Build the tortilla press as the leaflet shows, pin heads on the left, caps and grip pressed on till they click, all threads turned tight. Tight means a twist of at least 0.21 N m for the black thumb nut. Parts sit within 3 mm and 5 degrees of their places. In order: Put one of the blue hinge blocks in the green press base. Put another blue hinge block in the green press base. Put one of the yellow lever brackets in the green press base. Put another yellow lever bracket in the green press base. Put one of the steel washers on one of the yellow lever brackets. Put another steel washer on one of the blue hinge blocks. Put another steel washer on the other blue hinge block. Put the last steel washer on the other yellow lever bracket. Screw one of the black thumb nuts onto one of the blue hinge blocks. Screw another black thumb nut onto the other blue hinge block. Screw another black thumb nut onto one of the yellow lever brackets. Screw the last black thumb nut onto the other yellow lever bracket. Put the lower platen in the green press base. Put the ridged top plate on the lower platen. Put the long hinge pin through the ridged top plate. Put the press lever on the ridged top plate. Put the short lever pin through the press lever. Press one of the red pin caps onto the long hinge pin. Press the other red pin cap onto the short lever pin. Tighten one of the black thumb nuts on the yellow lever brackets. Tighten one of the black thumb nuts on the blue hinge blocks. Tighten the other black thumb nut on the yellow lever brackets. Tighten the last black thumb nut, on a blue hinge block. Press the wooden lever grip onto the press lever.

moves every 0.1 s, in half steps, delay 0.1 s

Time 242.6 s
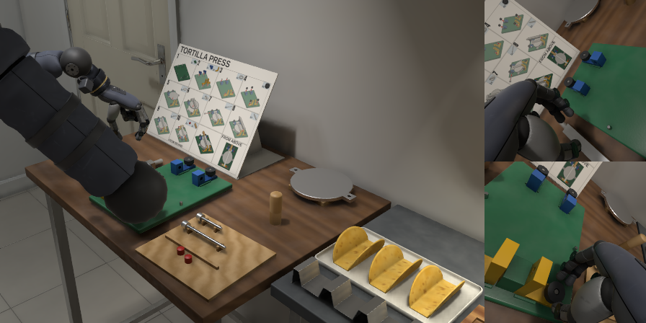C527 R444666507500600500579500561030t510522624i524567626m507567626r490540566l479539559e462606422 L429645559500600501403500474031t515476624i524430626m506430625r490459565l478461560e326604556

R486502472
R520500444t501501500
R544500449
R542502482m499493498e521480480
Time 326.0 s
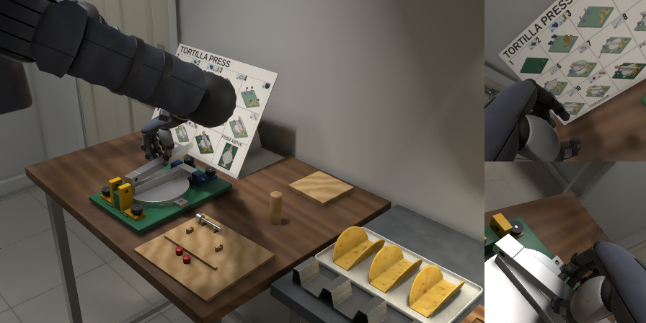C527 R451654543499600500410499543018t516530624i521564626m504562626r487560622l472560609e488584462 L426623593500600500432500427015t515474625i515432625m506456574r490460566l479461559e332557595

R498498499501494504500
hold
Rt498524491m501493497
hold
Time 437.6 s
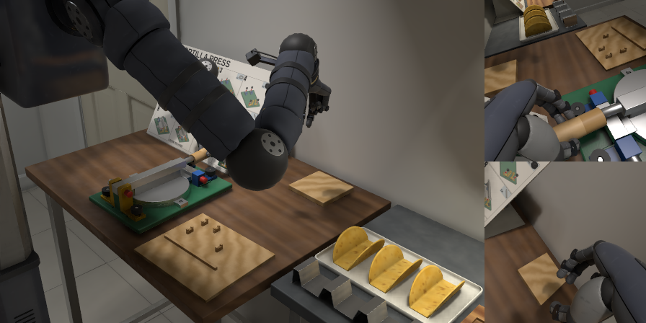C527 R536622524500600500539499592032t515523624i524570625m506570625r490540566l479539560e508595427 L479659566471591470429501570023t515474624i524435625m506435625r490457556l478458551e403591601

hold
hold
hold
hold
L501498498499502502500
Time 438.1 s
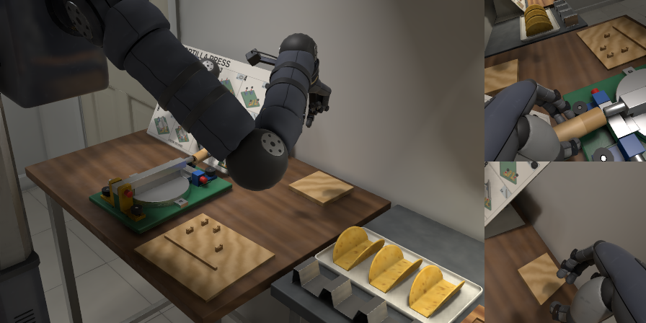C527 R536622524500600500539499592032t515523624i524570625m506570625r490540566l479539560e508595427 L480659566471591470429501570023t515474624i524435625m506435625r490457556l478458551e404591600

L503498497497508503500
L506498496496512505500
L508498496496514505500
L506498496497514503500
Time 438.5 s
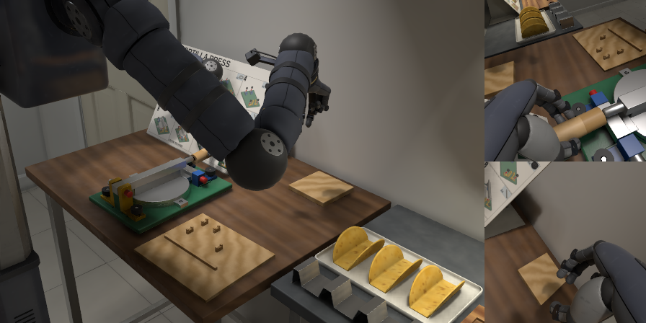C527 R536622524500600500539499592032t515523624i524570625m506570625r490540566l479539560e508595427 L480658566468590470432500573023t515474624i524435625m506435625r490457556l478458551e407591599

L498498493497508501500
L492498493
L490500492
L490500492
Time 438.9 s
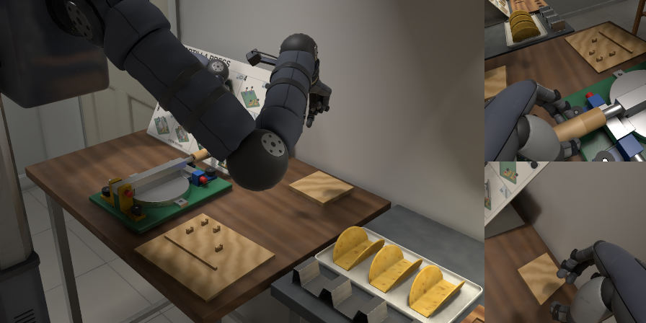C527 R537622524500600501539499592032t515523624i524570625m506570625r490540566l479539560e508595427 L480658564465589471437501578023t515474624i524435625m506435625r490457556l478458551e410591597

L490500491
L492500491
hold
hold
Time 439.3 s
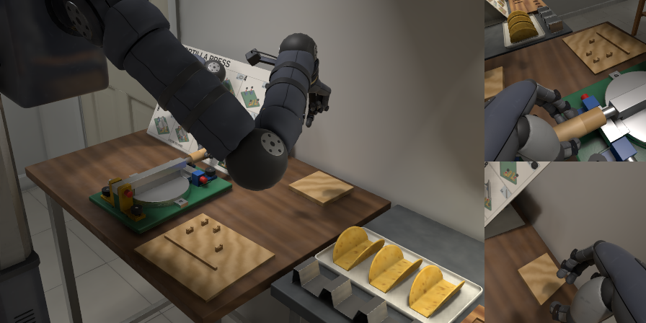C527 R536622524500600500539499592032t515523624i524570625m506570625r490540566l479539560e508595427 L478658563465589470437501578023t515474624i524435625m506435625r490457556l478458551e408592598

hold
L493500496t503480494i499509497m500512495
L486500491500498500500t504467487i498516494m499518491r500501501
L482500492t505461483i497519493m499521490
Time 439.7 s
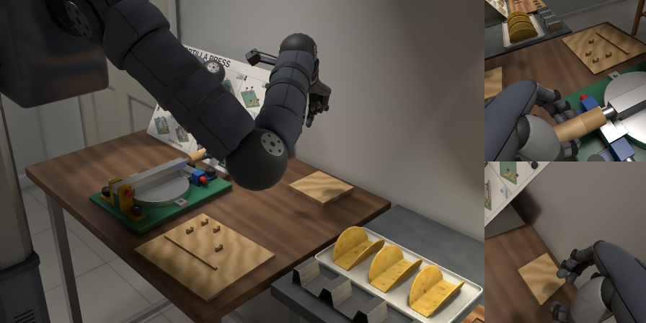C527 R536622524500600500539499592032t515523624i524570625m506570625r490540566l479539560e508595427 L478658562465589470437501578023t516474624i524435625m506435625r490457556l478458551e408592598

L484500493t505460482i497519493m499522489r499500500
L484502491
L487502489
L489500488500500500500t504460481
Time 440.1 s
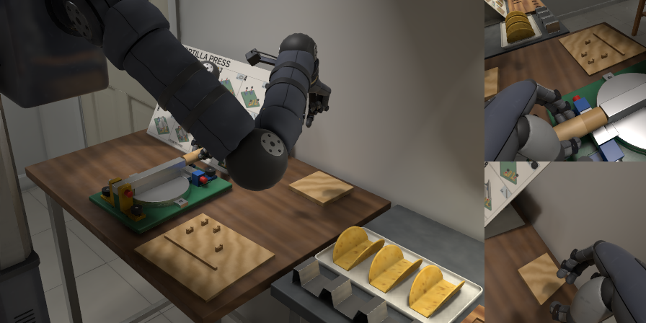C527 R536622524500600501539499592032t515523624i524570625m506570625r490540566l479539560e508595427 L474658560465589470436501577022t516473624i524436625m510436625r490457556l478458551e404592600

L486500485
hold
hold
hold
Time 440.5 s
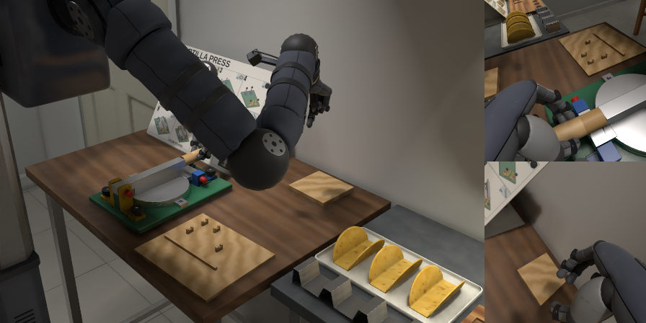C527 R537623524500600500539500592032t515523624i524570625m506570625r490540566l479539560e508595427 L474658560466589470435501576022t515474624i524437625m510436625r489457556l478458551e402593600

L494502494
L500502500t507459481i497517494m495522489
L503502503
L504502506
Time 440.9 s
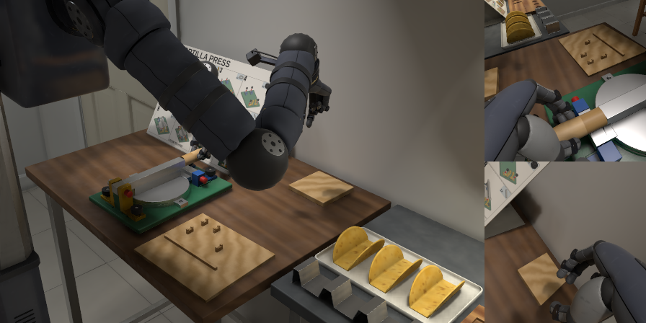C527 R536622524500600500539499592032t515523624i524570625m506570625r490540566l479539560e508595427 L474658560465589470436501577022t516474624i524437625m511437625r489457556l478458551e403593600

L501502503
L500502500
L498502499
hold
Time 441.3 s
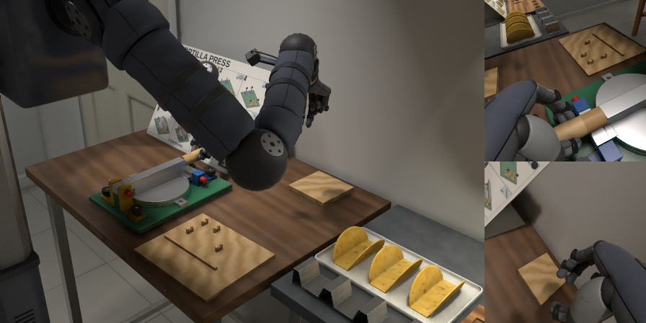C527 R536622524500600501539499592032t515523624i524570625m506570625r490540566l479539560e508595427 L474658560465589470436501577022t517474624i524437625m511437625r489457556l478458551e403593599

Lm494523488
hold
Lt504468488i498513496m495519491
L500500500t501489497i500505499m498506498
Lt500501500i500499500m501499500
Lt500502500i500498500m501498500
Lt500503500i500497500m502497500
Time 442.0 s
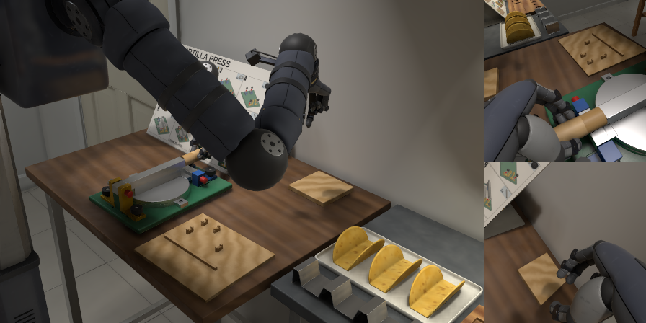C527 R536622524500600501539499592032t515523624i524570625m506570625r490540566l479539560e508595427 L474658560465589470436501577024t516475624i524436625m509436625r489457556l478458551e403593600

Lt500503500i500496500m501496500
Lt499507500i500490500m500491500r500502503l501502502
Lt499504500i500493500m497493500r501503504l500501503
L501494498t499502500r500502506l501502506e500492506
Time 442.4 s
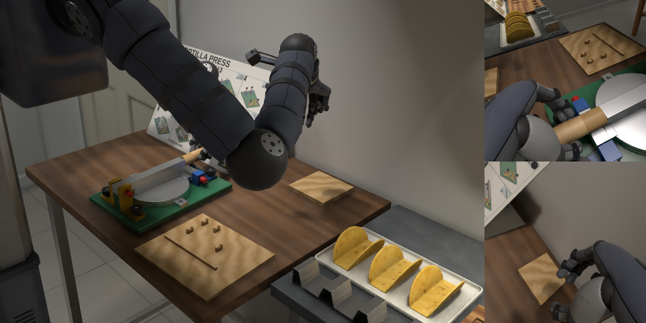C527 R536622524500600500539499592032t515523624i524570625m506570625r490540566l479539560e508595427 L474658560465589470436501577034t516479624i524430625m511430625r489458557l478459551e403593600

L500466500m497499500l500501503e494480517
L500436500r500500503l501502503
L499420502t500499500r500500502l501501503
L498424499m499500500r500500502
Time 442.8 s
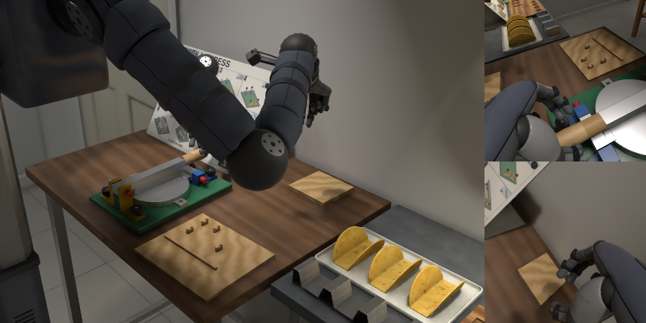C527 R537622524500600501539499592032t515523624i524570625m506570625r490540566l479539560e508595427 L474651560465589470436501577040t515482624i524426625m507426625r490460562l478461556e402589603

L498452499r500500502
Lr500500502
hold
hold
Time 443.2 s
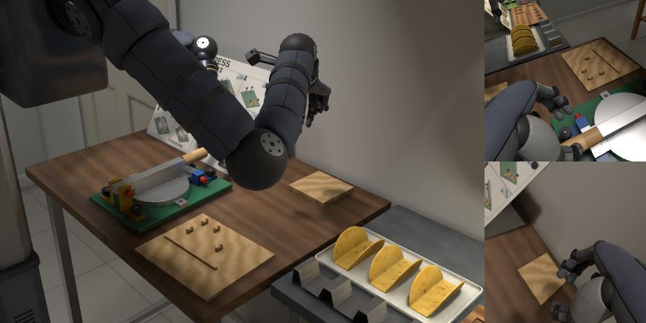C527 R536622524500600501539499592032t515523624i524570625m506570625r490540566l479539560e508595427 L474641560465589470436501577040t515481624i524426625m506426625r490460565l479461559e401586606

L500500500
hold
hold
hold
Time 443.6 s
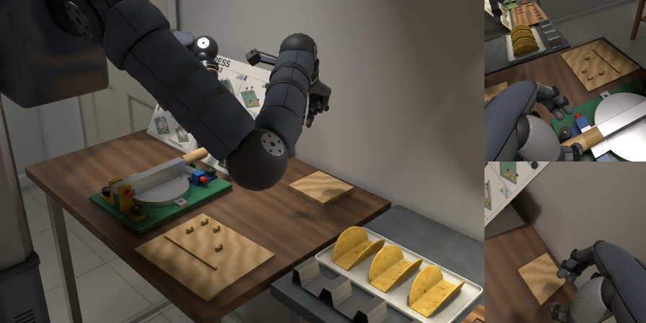C527 R536622524500600500539499592032t515523624i524570625m506570625r490540566l479539560e508595427 L474641560465589470436501577040t515481624i524426625m506426625r490460566l479461559e401586606

hold
hold
hold
hold
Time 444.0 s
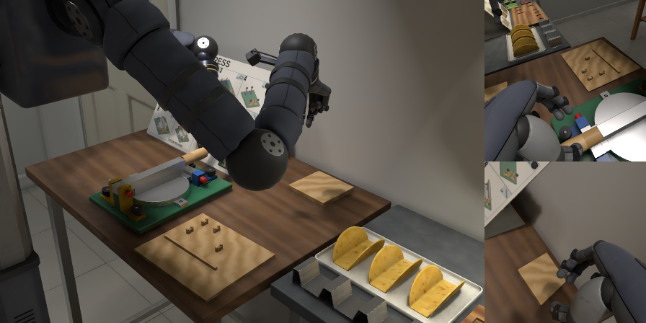C527 R536622524500600500539499592032t515523624i524570625m506570625r490540566l479539560e508595427 L474641560465589470436501577040t515481624i524426625m506426625r490460566l479461559e401586606

done
